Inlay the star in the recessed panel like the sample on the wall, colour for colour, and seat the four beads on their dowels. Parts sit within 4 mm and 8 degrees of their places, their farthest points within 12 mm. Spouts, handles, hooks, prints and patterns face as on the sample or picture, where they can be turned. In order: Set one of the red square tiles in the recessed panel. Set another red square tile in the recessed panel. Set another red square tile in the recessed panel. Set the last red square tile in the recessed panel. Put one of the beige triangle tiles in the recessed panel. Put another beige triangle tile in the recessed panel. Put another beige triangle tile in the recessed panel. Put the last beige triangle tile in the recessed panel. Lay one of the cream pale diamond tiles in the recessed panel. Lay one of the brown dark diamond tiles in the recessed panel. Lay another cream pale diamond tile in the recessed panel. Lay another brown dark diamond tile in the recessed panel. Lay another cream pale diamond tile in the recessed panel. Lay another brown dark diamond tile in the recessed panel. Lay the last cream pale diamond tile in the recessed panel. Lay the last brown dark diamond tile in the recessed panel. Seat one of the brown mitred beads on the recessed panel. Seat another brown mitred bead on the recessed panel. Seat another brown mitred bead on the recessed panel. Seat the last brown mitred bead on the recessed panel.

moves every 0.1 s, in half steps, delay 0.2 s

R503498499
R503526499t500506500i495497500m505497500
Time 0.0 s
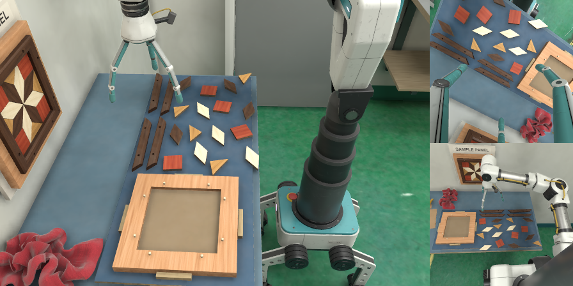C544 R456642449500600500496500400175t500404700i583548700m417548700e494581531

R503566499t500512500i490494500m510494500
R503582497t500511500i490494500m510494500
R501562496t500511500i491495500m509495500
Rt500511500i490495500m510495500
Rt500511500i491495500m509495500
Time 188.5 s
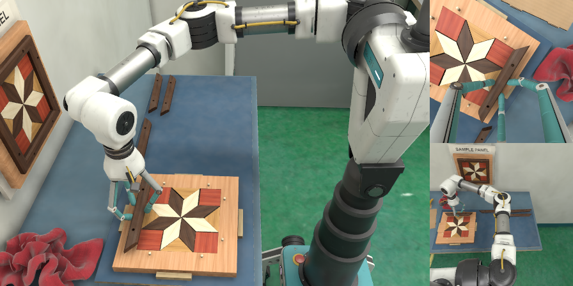C544 R450685385500600500400500506032t500476699i519511699m481511699e489607465

R503506497
R503506497
R503506499
R503506499
hold
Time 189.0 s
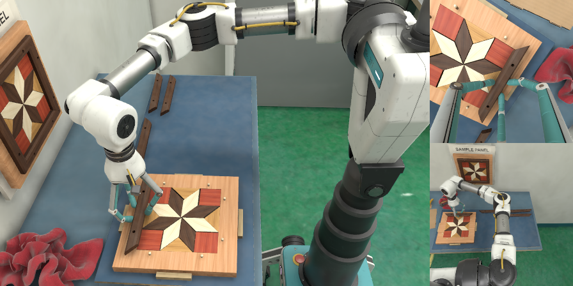C544 R450687385500600500400500506032t500476699i519511699m481511699e490608464

R501504498500502500500
hold
hold
Ri498497499m500497499
hold
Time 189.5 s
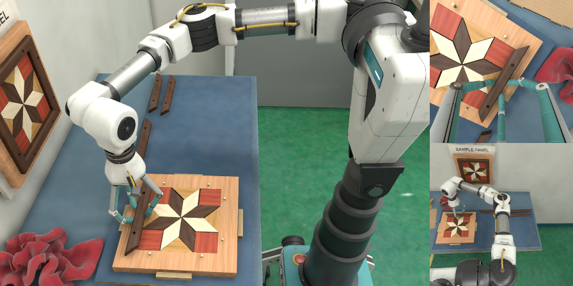C544 R450688385500600500400500507032t500476699i519511699m481511699e490609464

Rt500502500i499499500m500499500
Rt500501500i501500500m500500501
Rt500499500i501500500m499500500
Rt500498500i502501500m499501500
Rt500498500i502501500m498501500
Ri502501500m498501500
Ri502501500m498501500
Ri502501500
R503488499m499500500
R503472499m499500500
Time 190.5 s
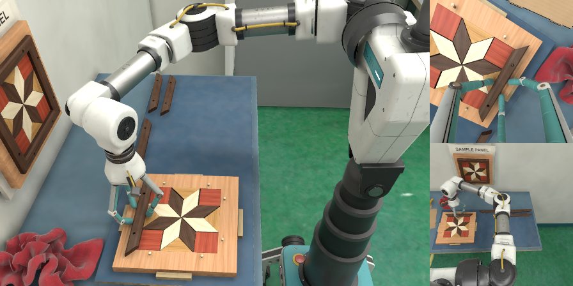C544 R450688385500600500400500507040t500473700i522513700m478513699e490609464

R505464498t500506500i496497500m504497500
R510472497500498500500
R511486498t500501500i499500500m500499500
Rt500507498i491495498m509495498
Rt500501500i498499500m501499500
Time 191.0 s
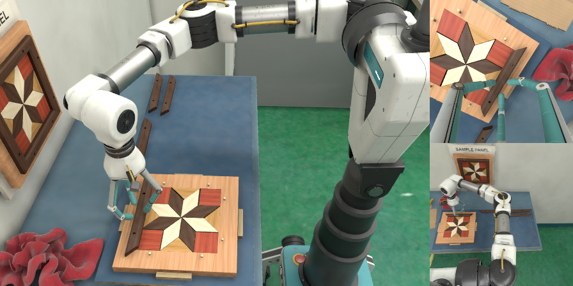C544 R451684385500600500400500506032t500478700i520511700m481511699e489606465

hold
Rt500502501i499499501m501500501
Rt500505500i496498500m504498500
Rt500505500m504498500
Rt500505500i496498500m504498500
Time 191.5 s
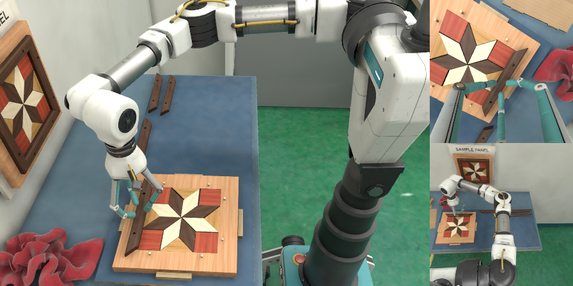C544 R451684385500600500400500506021t500483700i514508699m485508699e489606465

Rt500505500i496498500m504498500
Rt500505500i496498500m504498500
Rt500505500i496497500m504498500
Rt500505500i496497500m504498500
Rt500505500i496497500m504498500
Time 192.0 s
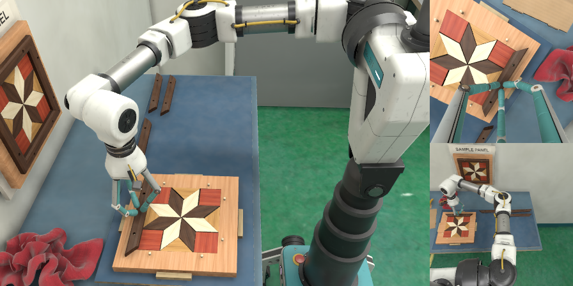C544 R451684385500600500400500506008t500491700i509505699m491506699e489607465

Rt500504500i496498500m504497500
R503500499i496498500m504497500
R503506499t500505498i495497498m505497498
R503514499t500507498i493496497m506496497
R503518499t500507498m506496497
R503520497
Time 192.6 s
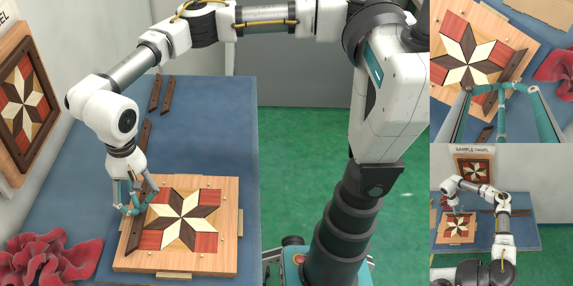C544 R451684385500600500400500506000t500495700i505503700m495504700e490607465

R503518497
R501524498t500519492i477486489m522486489
R501528498t500532483i462477476m538477476
R501530498t500539478i454472468m546472468
Rt500538479
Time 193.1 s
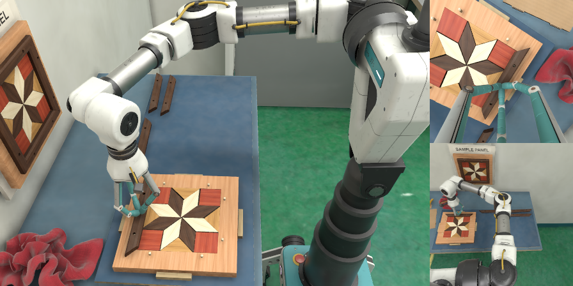C544 R452686385500600500400500506000t500497699i504504699m496504699e490608465

Rm545473469
hold
hold
R500492500t500537480
R499464504t500536480i456472470m544473470
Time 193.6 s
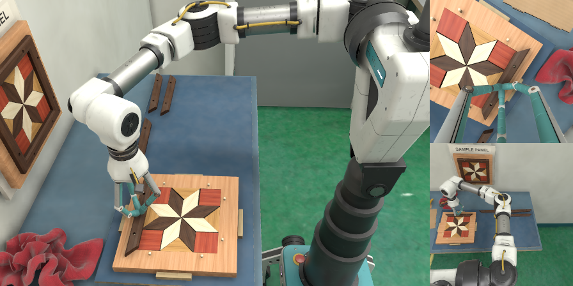C544 R452686384500600499400500506000t500498698i503504698m496503698e490608465

R500456517501506498500t500522488i470480481m531481481
R505458538500512500500t500494498i499497496m502498496
R511476577500522500500t500475501i520509501m481510501
R510490609500528500500t500475502i522512502m479513502
R508496634500532500500t500483502
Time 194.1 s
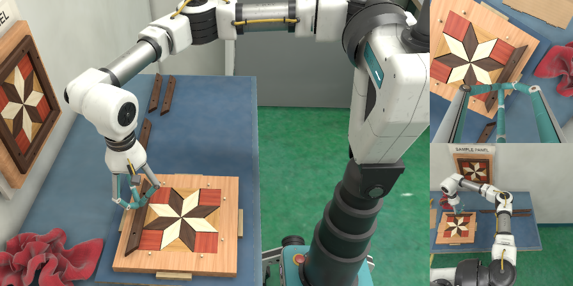C544 R452681388500600500400500510000t500493697i505503697m495502697e490605467

R511498644500532500500
R512498648500534500500
R512498648502534501500
R512498648503534499500
R512498646503532499500
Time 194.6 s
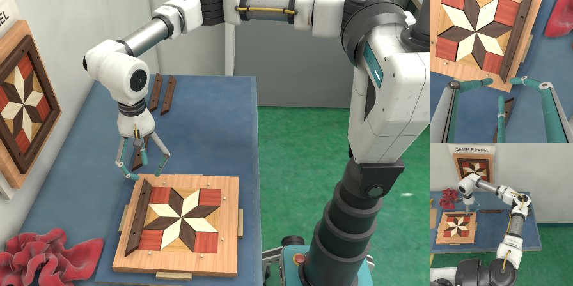C544 R453680418500600499406500533046t500471699i525515700m475515700e498605495

R512498646501532498500
R512498646500534500500
R512498648500534500500
R512498648500534500500
R510498647502534501500e578490577
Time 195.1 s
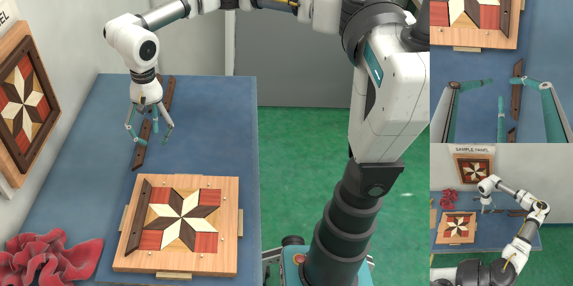C544 R455680448500600499416500554046t500471699i525515700m475515700e513604517

R510498647503534499500
R510496645503534499500
R512496646500534500500
R512498648500532500500
R512502648500532500500
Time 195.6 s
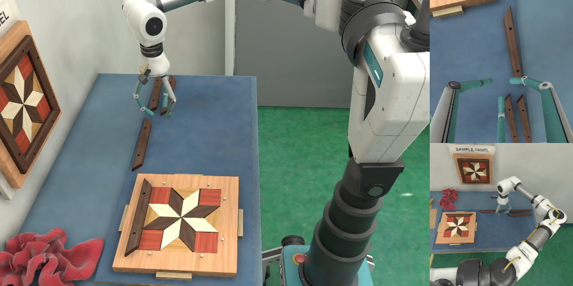C544 R456680475500600500429500571046t500471699i525515700m475515700e525603529

R510512645502532501500
R511524639502534501500
R509540615502530501500
R507552586502524501500
R505542549502516501500
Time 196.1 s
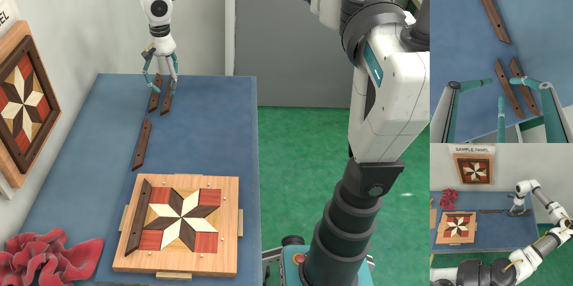C544 R458684507500600500449500586046t500471699i525515700m475515700e542603539

R502524522
hold
hold
hold
R501512498500498500500
R501524498e494502498
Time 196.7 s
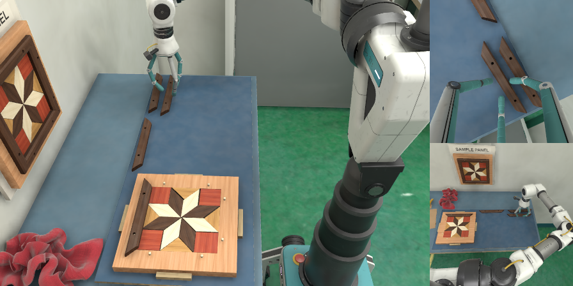C544 R459690514500600500455500590046t500471699i525515700m475515700e544605540

R501528498
R501520498
R501510496
hold
R503500497
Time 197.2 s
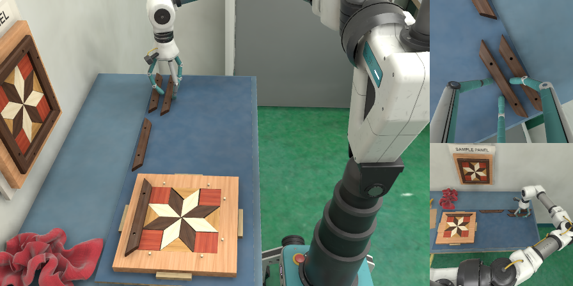C544 R458694514500600500455500589046t500471699i525515700m475515700e543605539

Rt500502500i497499500m502498500
Rt500508500i493496500m507495500
Rt500511500i490494500m510494500
Rt500503499i495497499m504498499
Rt500501499i496497498m502499499
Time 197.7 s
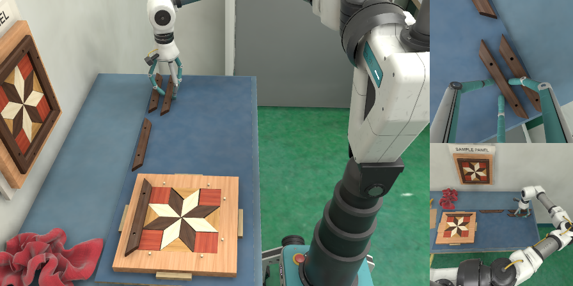C544 R459694514500600500455500589036t500476699i521513700m479512699e543605539

Rt500500499m501500499
Rt500503500i495496499m503500500
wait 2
Rm503500499
hold
R501488498
R503472499
R504452491500504500500
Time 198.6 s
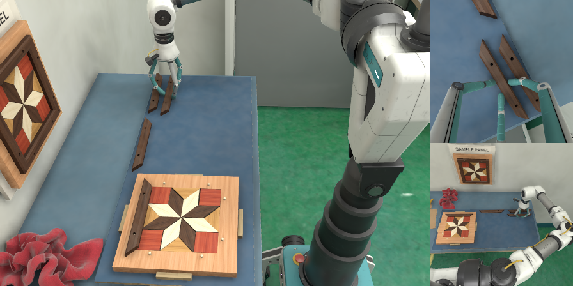C544 R459694514499600500455500589032t500478699i521512699m481510699e543605539

R506434474500514500500
R509432448500526500500
R516440420501538498500
R521456395501544498500
R523472380500548500500
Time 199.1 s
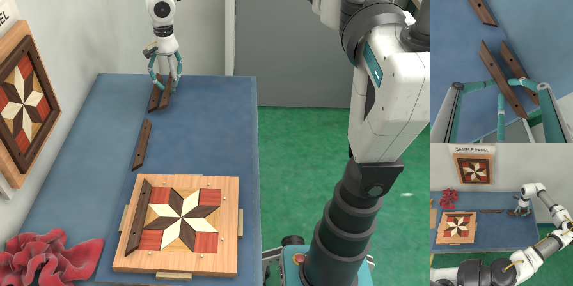C544 R459685509499600500462500593032t500478699i521512700m481510699e543603540

R523484374500550500500
R525492375500552500500
R525496373498552499500
R525498375498550499500e453502471
R525498373498550499500
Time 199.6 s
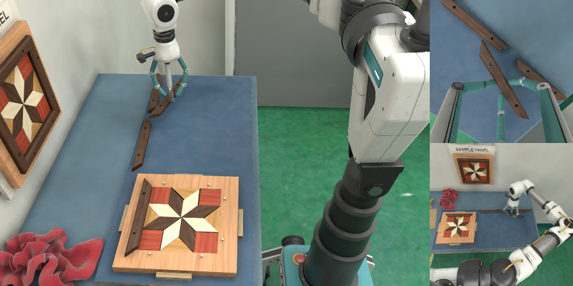C544 R464680486500600501495499600032t500478699i521512700m481510699e536603536

R525496375500550500500
R525498373500552500500
R525498375500552500500
R525498373498550499500
R523498374498550499500
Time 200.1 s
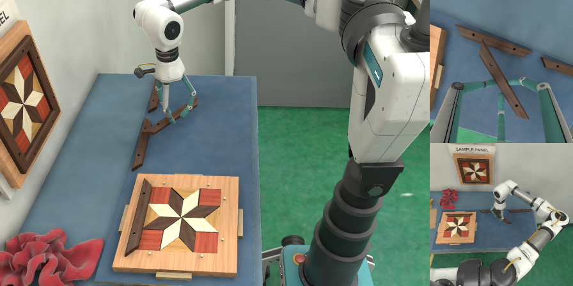C544 R468680461500600500530500595032t500478699i521512700m481510699e524604527

R525496373500550500500
R525498375500552500500
R525498375500552500500
R525498375500550500500e438506421
R525502375500550500500
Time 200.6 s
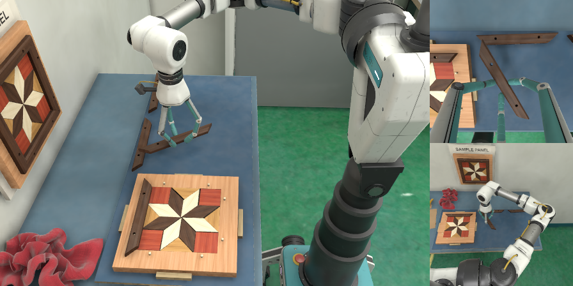C544 R473680436500600500561500579032t500478699i521512700m481510699e510606514

R524506376500550500500
R522514388499548502500
R517522412499542502500
R514524441499530502500
R510516469498518499500
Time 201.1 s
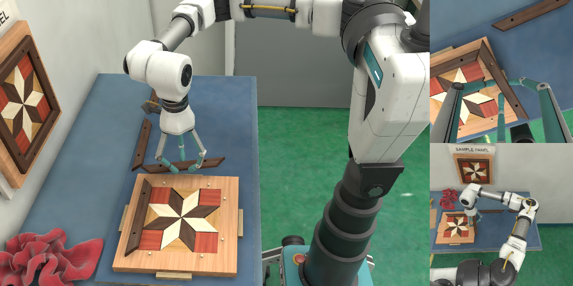C544 R477682412500600500584500554032t500478699i521512700m481510699e499609496

hold
R501500496
hold
hold
R501502498504500501500
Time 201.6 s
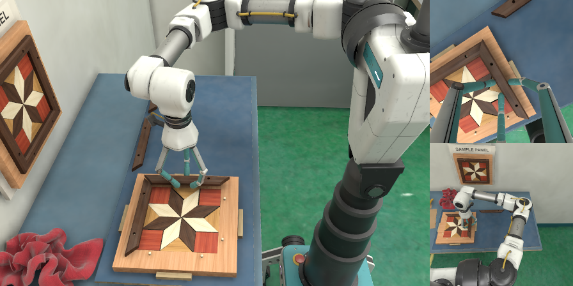C544 R478685407500600499589500545032t500478699i521512700m481510699e498611493

R501506498506500502500
R501508498506500502500
R501508496
R501506496
R503506497
R503506497
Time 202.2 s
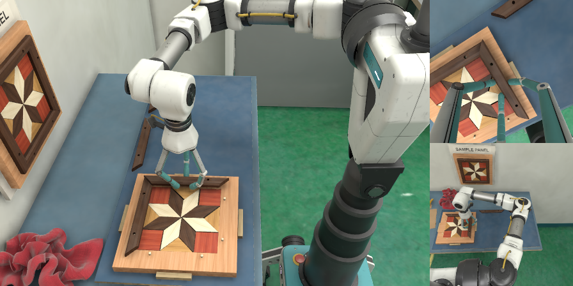C544 R478687407500600502589500545032t500478699i521512700m481510699e497611492

R503506497
hold
R503504499
hold
hold
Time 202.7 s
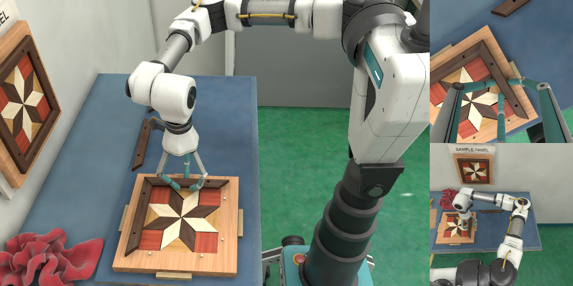C544 R478688407500600502589500545032t500479699i521512700m482510699e497611492

hold
Ri495498499m502500500
Rt500501500i498499500m501500500
Rt500499500i501500500m499500500
Rt500498500i501500500m499501500
Rt500498500i502501500m498501500
R501498498t500497500i502501500m498502500
hold
Rt500498500i500500499m498501500
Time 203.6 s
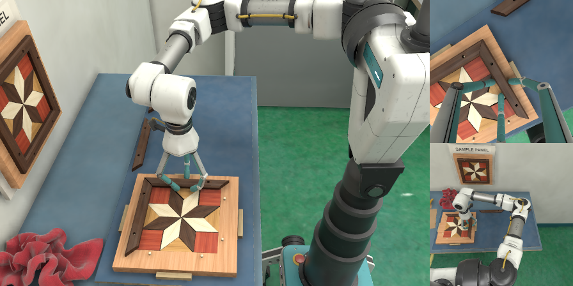C544 R478688407500600502589500545036t500476699i523513700m480511699e498612492

R501496496m498501500
R503480497t500499500
R503466499t500503500i498499500m502500500
R503466508498500499500t500505500i496498500m504499500
R503478514t500505500
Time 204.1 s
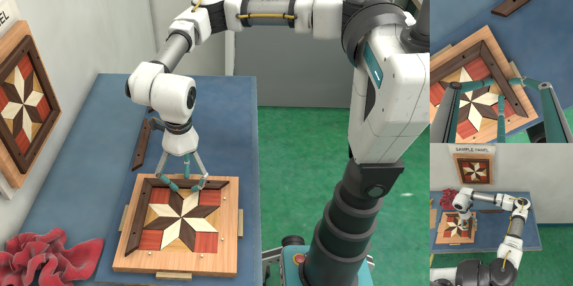C544 R478686407499600502589500545039t500474699i523513699m478513699e497611492

R503490514t500501500i500501500m499500500
R502496507498500499500t500507498i492495498m508495498
Rt500501500i499499500m501499500
Rt500504499i495497499m505497499
Rt500515495i481489493m518490493
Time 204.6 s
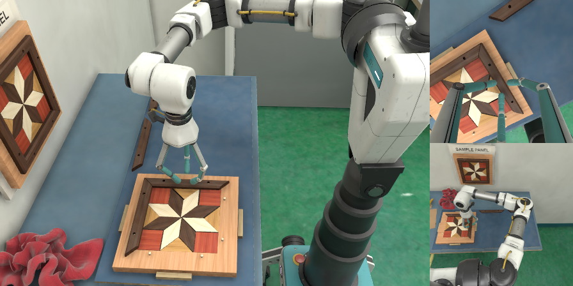C544 R478684409500600501589500545023t500483698i516509698m484509698e499610495

Rt500503501i498499501m502499501
Rt500498503i502501503m498501503
Rt500497503i503502504m496502504
Rt500504500m502499501
Rt500505500i496498500m503498500
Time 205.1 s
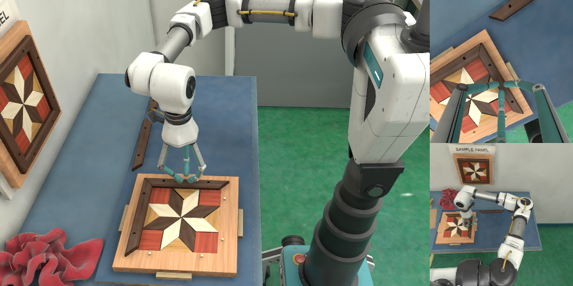C544 R478684409500600500589500545014t500487699i511506699m489507699e499610495

Rt500504500i495498500m504498500
Rt500504500i496498500m504498500
Rt500505500i496497500m504498500
Rt500504500i496497500m504498500
R503504499t500502499i497498499m502499499
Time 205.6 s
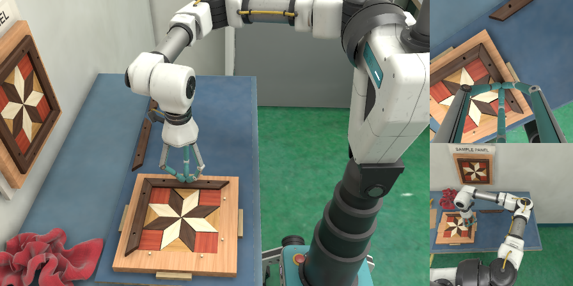C544 R478684409500600500589500545000t500494700i506504700m494504700e499610495

R503510499t500505498i493496497m506496498
R503518499t500506498
R501520498i493496497
R501520498
R501522498m506496498
R501526498t500518492i477486489m522487489
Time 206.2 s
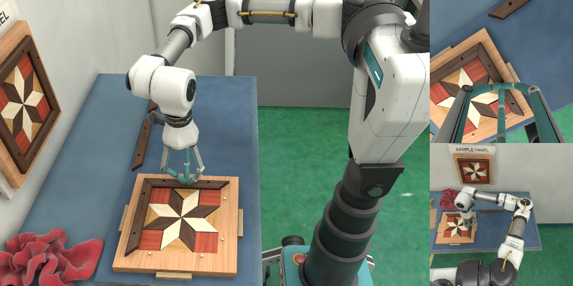C544 R478686409500600500589500545000t500495699i505503700m495503700e499611495

R501530498t500531484i461477476m538478476
Rt500537480i455473469m545473470
R503528499t500531484i460476475m538477476
Rt500525488i467479481m532480482
Rt500520492i473483487m526484487
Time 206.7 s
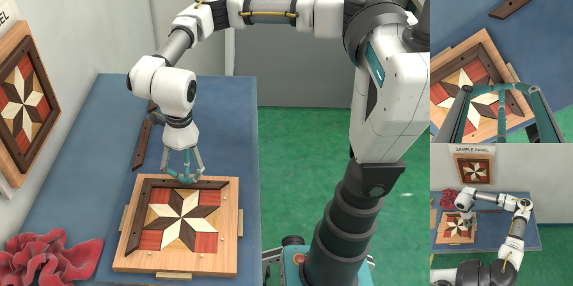C544 R478686409500600500589500545000t500498698i504503698m496503698e499611494

Rt500515494i479486491m520488491
Rt500510497i486490495m513491495
R503510499t500506499i491493498m508494498
R503476499t500506499
R499460508500506500500t500503499i494495498m506496498
R495458524500516500500t500492499i505502499m495502499
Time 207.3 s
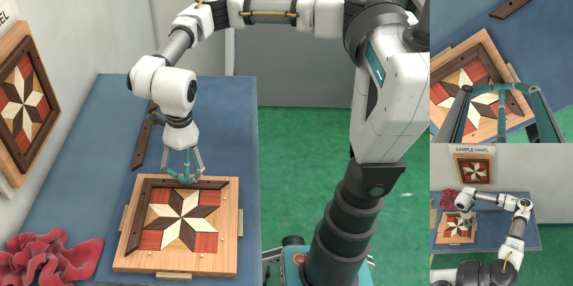C544 R478686409500600500589500545000t500496699i504503699m495503699e499611494

R486468553499528502500t500480500i517509500m483509500
R478486586500538500500t500477501i521512501m480512501
R466494616500546500500i515509501
R462498631500552500500e564490595
R460498637500554500500
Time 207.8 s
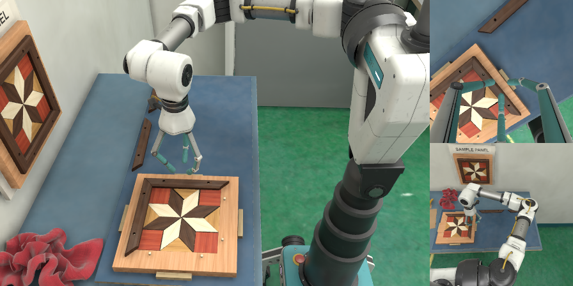C544 R474681420500600500596500528044t500471700i524514700m476514700e504608504

R458498638500554500500
R456498635500552500500
R458498638502552501500
R458498636502552501500
R458498638502554501500
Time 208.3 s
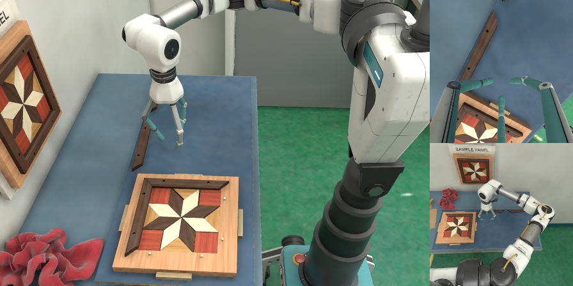C544 R466681448500600499600500491047t500470700i526515700m474515700e517607521

R458496636500554500500
R458496638500554500500
R460496637502552501500e543490534
R460498637502552501500e535492526
R458498636502552501500e532490523
